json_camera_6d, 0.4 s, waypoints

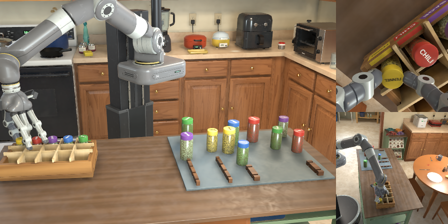R -542 92 1368, 5 95 31, 82 14 -56, 27, tips 0 -25 175, 30 106 172, 0 24 178, -30 95 175. Base. Camera 660, 0 -94 -35
{"arm": {"position": [-0.542, 0.092, 1.368], "rotation": [0.575, -0.278, 0.770, 0.817, 0.140, -0.559], "gripper": 0.027, "thumb": [0.000, -0.025, 0.175], "index": [0.030, 0.106, 0.172], "middle": [0.000, 0.024, 0.178], "ring": [-0.030, 0.095, 0.175]}, "base": [0.000, 0.000, 0.000]}

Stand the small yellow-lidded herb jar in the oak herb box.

{"arm": {"position": [-0.543, 0.093, 1.368], "rotation": [0.574, -0.278, 0.770, 0.817, 0.140, -0.559], "gripper": 0.043, "thumb": [0.000, -0.036, 0.176], "index": [0.030, 0.111, 0.168], "middle": [0.000, 0.035, 0.178], "ring": [-0.030, 0.103, 0.171]}, "base": [0.000, 0.000, 0.000]}
